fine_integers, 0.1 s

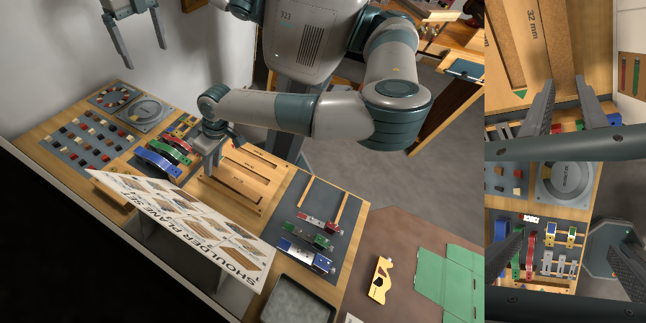R 449 -371 288, 0 0 -100, -100 1 0, 128. L 574 -60 62, 10 -9 -99, 99 -1 10, 31. Base. Camera 870 211 649, -51 -28 -81, -51 86 3
44931,-37145,28761,22051,-22371,-75,12800,57415,-5971,6205,21481,21106,155,3095,0,0,0

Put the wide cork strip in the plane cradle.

44929,-37161,28751,22050,-22373,-78,12800,57414,-5969,5973,21481,21111,158,0,8,-13,-1
